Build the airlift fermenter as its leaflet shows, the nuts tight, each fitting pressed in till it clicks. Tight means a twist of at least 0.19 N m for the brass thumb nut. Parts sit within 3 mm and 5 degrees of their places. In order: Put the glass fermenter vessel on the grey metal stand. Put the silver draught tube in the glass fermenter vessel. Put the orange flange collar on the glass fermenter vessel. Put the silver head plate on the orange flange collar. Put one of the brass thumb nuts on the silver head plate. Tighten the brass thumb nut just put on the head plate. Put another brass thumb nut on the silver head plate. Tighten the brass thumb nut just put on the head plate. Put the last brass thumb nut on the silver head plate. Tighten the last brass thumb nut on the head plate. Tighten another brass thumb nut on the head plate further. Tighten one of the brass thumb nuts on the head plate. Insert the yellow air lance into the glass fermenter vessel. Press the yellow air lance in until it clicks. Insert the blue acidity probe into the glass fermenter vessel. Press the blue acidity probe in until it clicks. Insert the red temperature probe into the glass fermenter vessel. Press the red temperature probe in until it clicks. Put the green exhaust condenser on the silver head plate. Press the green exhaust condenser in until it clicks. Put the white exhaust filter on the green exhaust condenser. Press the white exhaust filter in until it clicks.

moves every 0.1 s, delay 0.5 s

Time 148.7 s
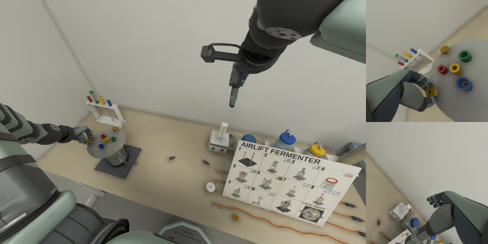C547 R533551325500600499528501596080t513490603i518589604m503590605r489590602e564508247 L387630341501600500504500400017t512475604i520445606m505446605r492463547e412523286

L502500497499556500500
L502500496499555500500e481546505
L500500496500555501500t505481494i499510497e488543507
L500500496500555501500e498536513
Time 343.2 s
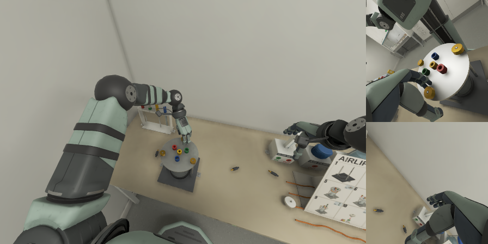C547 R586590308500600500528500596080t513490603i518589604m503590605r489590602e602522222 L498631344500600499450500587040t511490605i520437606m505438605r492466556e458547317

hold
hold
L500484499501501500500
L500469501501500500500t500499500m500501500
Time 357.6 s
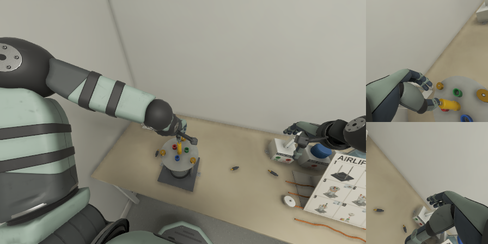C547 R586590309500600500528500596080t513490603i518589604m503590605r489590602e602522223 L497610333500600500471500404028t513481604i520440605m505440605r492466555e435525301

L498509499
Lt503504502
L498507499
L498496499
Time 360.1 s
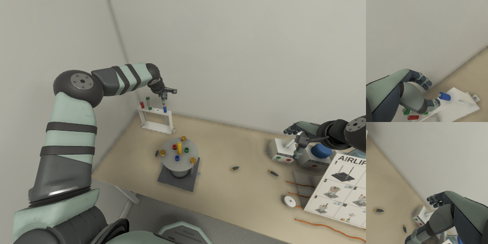C547 R586589308500600500528500596080t513490603i518589604m503590605r489590602e602522222 L473616398500600499497499400032t512483605i520438605m505438605r492466555e439545315

hold
L499508497
L497516496
L497521497e496514505
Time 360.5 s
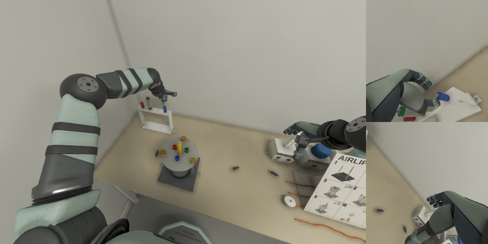C547 R586589308500600500528500596080t513490603i518589604m503590605r489590602e602522222 L473618398500600500497500400032t512483605i520438605m505438605r492466555e439546316

L498520498
L499518499
L500513499
L500507498
hold
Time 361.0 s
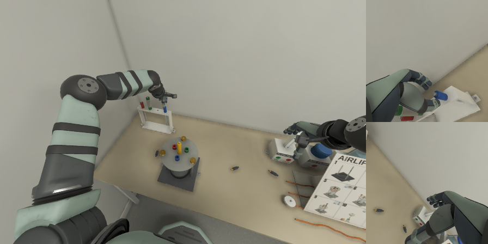C547 R586589308500600500528500596080t513490603i518589604m503590605r489590602e602522222 L472621398500600500497500400032t512483605i520438605m505438605r492466555e438547317

hold
Lt500498500i500502500m500501500
Lt500494500i500505500m500505500
Lt500491500i500508500m500508500
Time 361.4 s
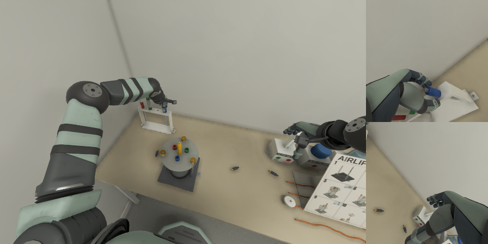C547 R586590308500600500528500596080t513490603i518589604m503590605r489590602e602522222 L472629397500600500497500400032t512483605i520438605m505438605r492466555e438552318

Lt500489500i500510500m500510500
Lt500496500i500505500m500505500
Lt500496500i500505500m500505500
Lt500497499i500502499m500501499
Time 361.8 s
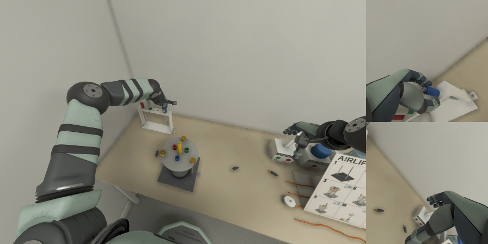C547 R586590308500600500528500596080t513490603i518589604m503590605r489590602e602522222 L472630397500600500497500400028t513481605i520440605m505440605r492466555e438552318

Lt501492497i499504498m500502498r500500498
Lt501488496i499505498m500503498
Lr500500497
Li499507498m500504499
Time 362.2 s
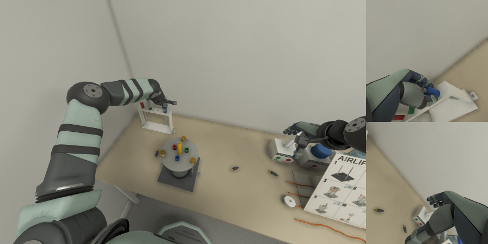C547 R586590308500600500528500596080t513490603i518589604m503590605r489590602e602522222 L472630397500600500497500400013t512474605i520447606m505448605r492466555e438552318

Lr500500498
Lm500505498r500500498
L499496499r500500498
L499484499
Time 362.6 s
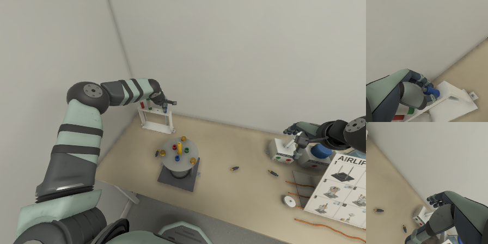C547 R586590308500600500528500596080t513490603i518589604m503590605r489590602e602522222 L472630397500600500497500400011t512472604i520447605m505448604r492466554e438552318

L500469499r500500498
L500454499
L500446498t502489497i499507498r500499498
L500442498
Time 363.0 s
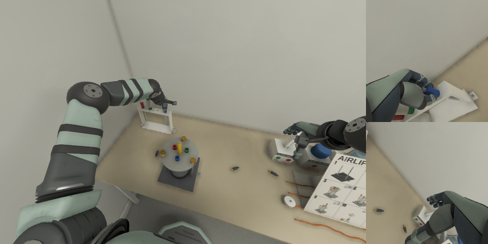C547 R586590308500600500528500596080t513490603i518589604m503590605r489590602e602522222 L472630397500600500497500400011t512472604i520448605m505449605r492466551e438552318

L500443498
L500449495500499500500t502489496r500499499
L502456490500497500500
L504467482500495500500
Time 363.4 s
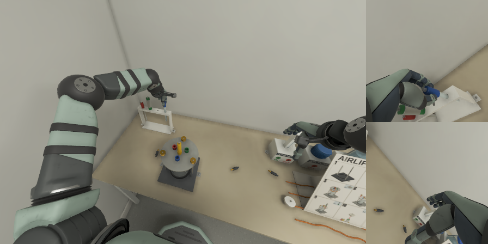C547 R586590308500600500528500596080t513490603i518589604m503590605r489590602e602522222 L472616397500600500497500400011t512472604i520448605m505449605r492466549e437547316

L506476474500493500500
L508481464500491500500e496485488
L510481457500488500500
L511480452500486500500e504478480
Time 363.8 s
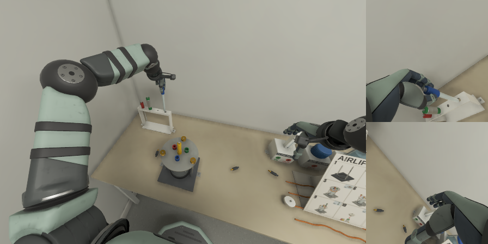C547 R586590308500600500528500596080t513490603i518589604m503590605r489590602e602522222 L472592396500600500499500400011t513472604i520448605m505449605r492465547e440534310

L513480448500486500500e513470472
L513480446499485500500e519468466
L513480446499485500500e521470465
L512481447499485500500e522474464
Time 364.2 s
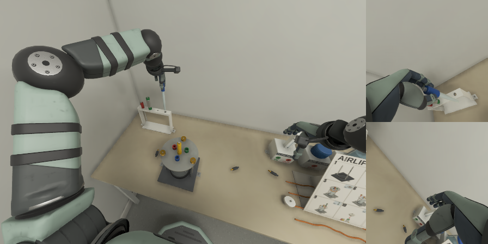C547 R586590308500600500528500596080t513490603i518589604m503590605r489590602e602522222 L475584385500600500509500400011t513472604i520448605m505449605r492465547e439529306

L512482448500485500500e524477461
L512486448500485500500e524482461
L512490448499485500500e524485461
L511494450499485500500e522489466
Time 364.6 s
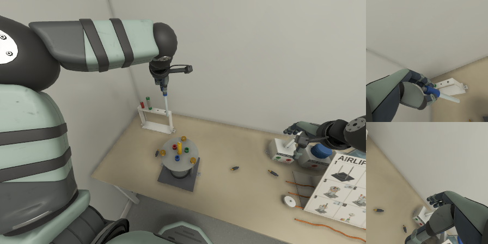C547 R586589309500600500528500596080t513490603i518589604m503590605r489590602e602522222 L480576364500600500530500405011t513472604i520448605m505449605r492465547e442517294

L510496453500486500500e519493470
L509502460500488500500e514496479
L507509467499491500500e510499488
L504515477499494500500i498508498r499499500e506500497
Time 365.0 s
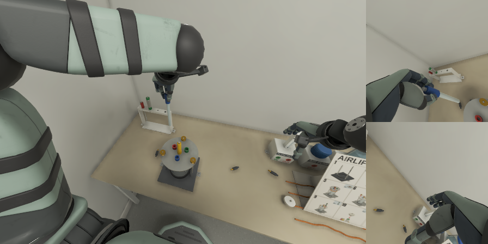C547 R586590309500600500528500596080t513490603i518589604m503590605r489590602e602522223 L486569342500600500549500413011t513472604i520448605m505449605r492465547e451507278

L502520485499496500500e504501503
L501531491
L500540496
L499535499
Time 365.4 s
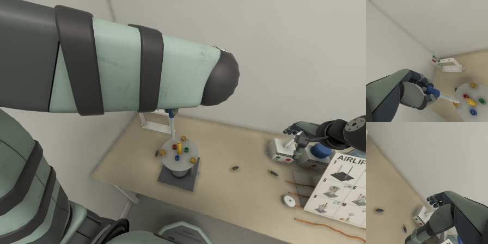C547 R586590309500600500528500596080t513490603i518589604m503590605r489590602e601522223 L490569324499600500565501424011t513472604i520448605m505449605r492465547e458504265

L499523499500500499500
L499510499
hold
L498499499
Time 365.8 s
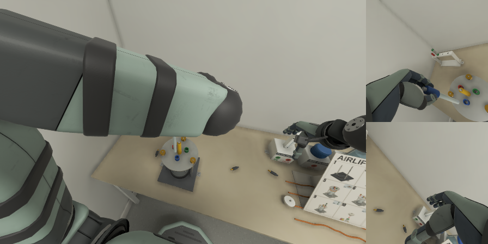C547 R586590309500600500528500596080t513490603i518589604m503590605r489590602e602522223 L492580318499600499569500427011t513472604i520448606m505449604r491464547e460504266

hold
hold
hold
hold
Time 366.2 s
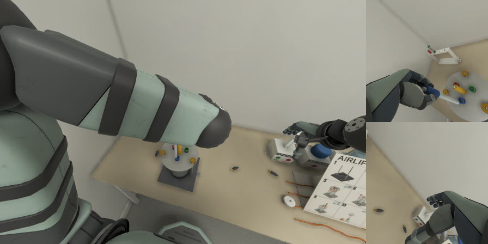C547 R586590309500600500528500596080t513490603i518589604m503590605r489590602e602522223 L492589318500600499569499427011t513472604i520448606m505449604r491464547e461506272

hold
L498500499
L497500499
hold
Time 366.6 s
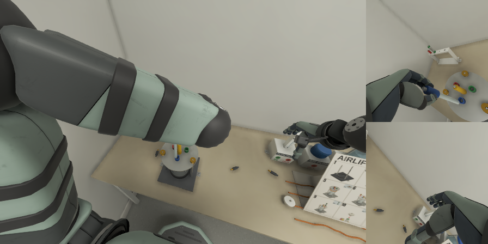C547 R586590309500600500528500596080t513490603i518589604m503590605r489590602e602522223 L492589318500600499569499427011t513472604i520448606m505449604r491464547e461506272

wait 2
L499500499501500500500
L499503499502500500500
L499505498502500499500
L500505498502500499500
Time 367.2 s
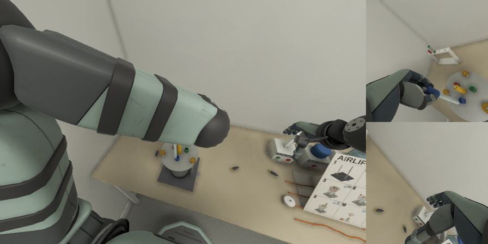C547 R586590309500600500528500596080t513490603i518589604m503590605r489590602e602522223 L491589318500600499569499427011t513472604i520448606m505449604r491464547e461506272

L499504499503500499500t501490497i499509497m500503499
L499505499503500499500
L499505499502500499500
L499505499
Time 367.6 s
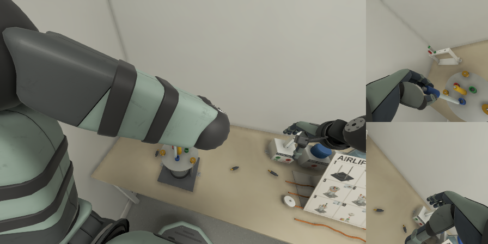C547 R586590309500600500528500596080t513490603i518589604m503590605r489590602e602522223 L491590318500600501569501427011t513472604i520448606m505449604r491464547e461506272

L499505499
L499505499
L499503499
hold
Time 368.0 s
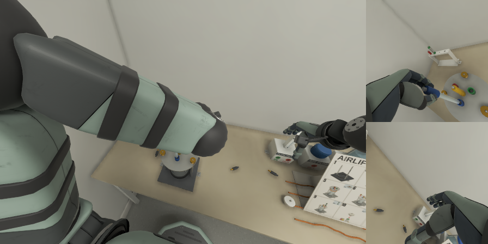C547 R586590309500600500528500596080t513490603i518589604m503590605r489590602e602522223 L492592318501600505569502427011t512472604i520448606m505449605r491464547e462507273

L498500499
hold
hold
hold
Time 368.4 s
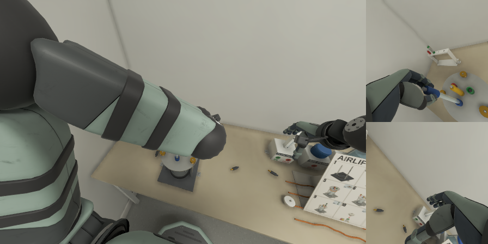C547 R586590309500600500528500596080t513490603i518589604m503590605r489590602e602522223 L492594318501600505569502427011t512472604i520448606m505449605r491464547e463507274

hold
hold
hold
hold
L499509499
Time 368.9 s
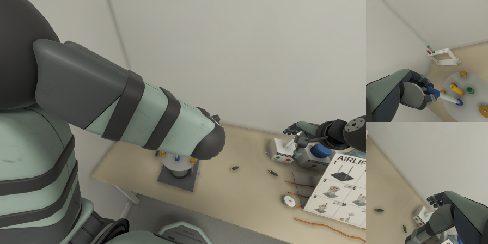C547 R586590309500600500528500596080t513490603i518589604m503590605r489590602e602522223 L492594318501600505569502427011t512472604i520448606m505449605r491464547e463507275

L499520500
L499530500
L499536500
L498538499
L498537499
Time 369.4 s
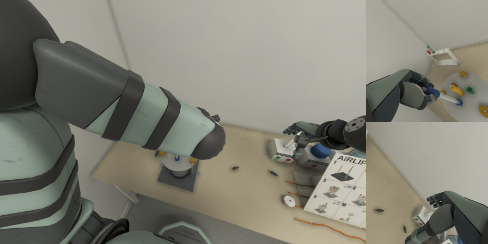C547 R586590309500600500528500596080t513490603i518589604m503590605r489590602e602522223 L492594318501600505569502427011t512472604i520448606m505449605r491464547e463507275

L499533499
L498528499
L498521499e511515513
L498513499t502492498i499507498m500503499e506511510
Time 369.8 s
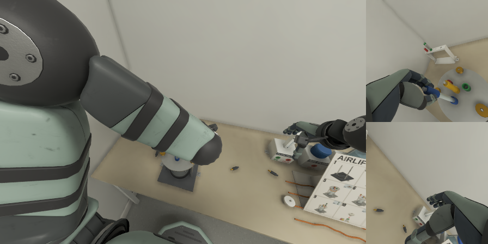C547 R586590309500600500528500596080t513490603i518589604m503590605r489590602e602522223 L492606319501600505569502427011t512472604i520448606m505449605r491464547e468511281

L499506499t501497499i499502499m500501499
Lt500501500i500499500m500499500
hold
Li500499500m500498500
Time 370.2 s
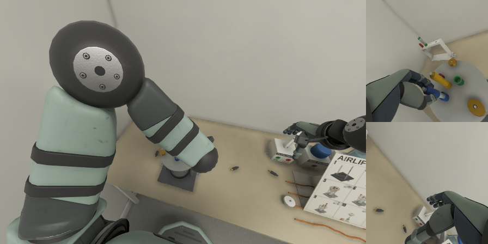C547 R586590309500600500528500596080t513490603i518589604m503590605r489590602e601522223 L492620318501600505569502428011t512472604i520448606m505449605r491464547e476518288

Lt500501500i500499500
Lt500503500i500497500m500497500
Lt500507500i500493500m500493501r500501502
Lt500507500r500501504
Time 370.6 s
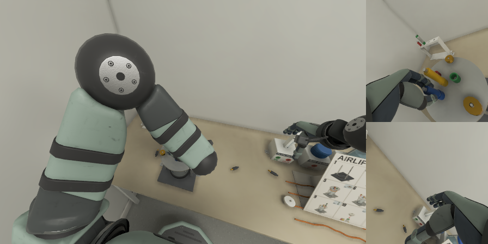C547 R586590309500600500528500596080t513490603i518589604m503590605r489590602e601522223 L492623318502600505569502428013t513473604i520447606m505448604r491464547e477521290

Lr500501504
Lt500502500i499499500r501501505
hold
Lr500501503
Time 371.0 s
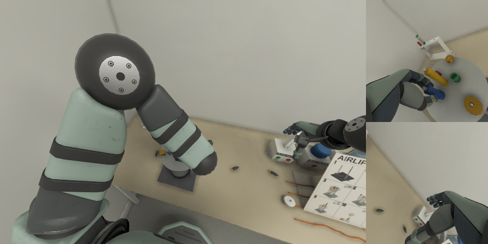C547 R586590309500600500528500596080t513490603i518589604m503590605r489590602e601522223 L492623318501600505569502428016t512475604i521445606m505446605r491464547e477521290

Lr500501502
hold
hold
hold
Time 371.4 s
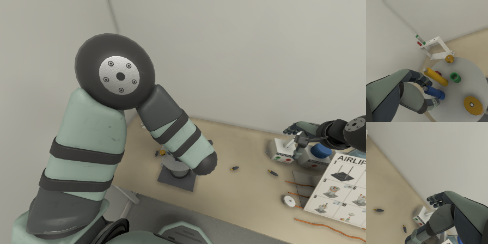C547 R586590309500600500528500596080t513490603i518589604m503590605r489590602e601522223 L492623318501600505569502428029t512481604i520439606m505440605r491465552e477521290

hold
hold
hold
L498489499
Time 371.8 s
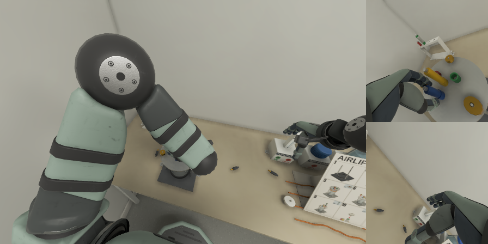C547 R586590309500600500528500596080t513490603i518589604m503590605r489590602e601522223 L492623318501600505569502427029t512481604i520439606m505440605r492466555e477521290

L498478500
L494475505
L491480509
L490489511
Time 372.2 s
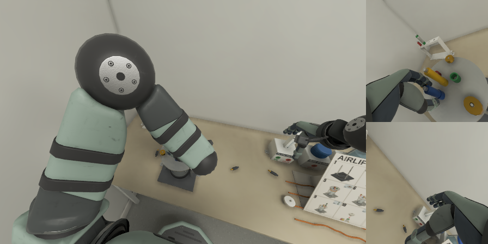C547 R586590309500600500528500596080t513490603i518589604m503590605r489590602e601522223 L492623318501600505569502427029t512481604i520439606m505440605r492467555e477521290

L491497510
L494501506
L497501502
L499502499
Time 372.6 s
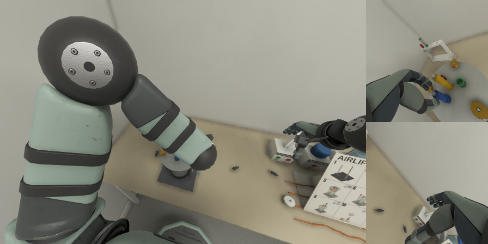C547 R586590309500600500528500596080t513490603i518589604m503590605r489590602e601522223 L490615321502600505569502427029t512481604i520439606m505440605r492467555e471516287

L499504498
L499505498
L499507498
L499508499t500502501
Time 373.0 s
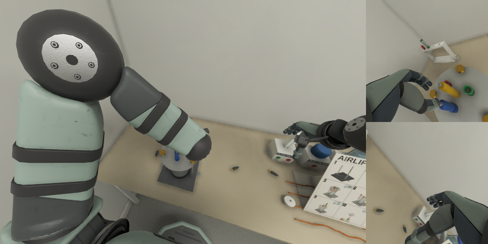C547 R586590309500600500528500596080t513490603i518589604m503590605r489590602e602522223 L488614323502600504569502427029t512481604i520439606m505440605r492467555e469515287

L499509499
L499510499t500503501
hold
Lt499504502
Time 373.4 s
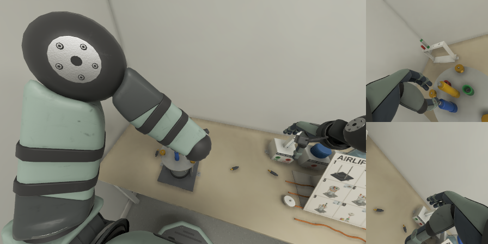C547 R586590309500600500528500596080t513490603i518589604m503590605r489590602e602522223 L488615324502600505569502428027t513479604i520439606m505440605r492467555e469516289

Lt499505502
L498507500t499506502
L498496499
L498482501500501501500t500507501i500499500m500499500
